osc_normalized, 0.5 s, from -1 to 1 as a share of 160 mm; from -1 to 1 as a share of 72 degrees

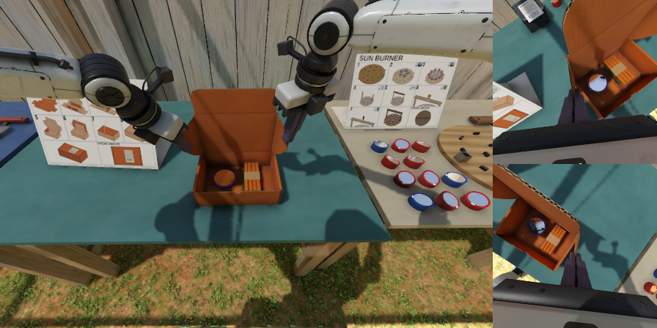R 535 -115 192, 19 6 -98, 46 -89 3, 2. L 532 171 155, 40 -17 -90, -46 -89 -3, 2. Base. Head 0 48. Camera 148 0 511, 67 0 -74, 0 -100 0

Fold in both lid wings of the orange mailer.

[-0.184, 0.183, -0.121, 0.073, -0.176, -0.421, 0.95, -0.135, -0.192, -0.118, -0.071, -0.179, 0.420, 0.94, 0.000, 0.000, 0.000, 0.000, 0.000]
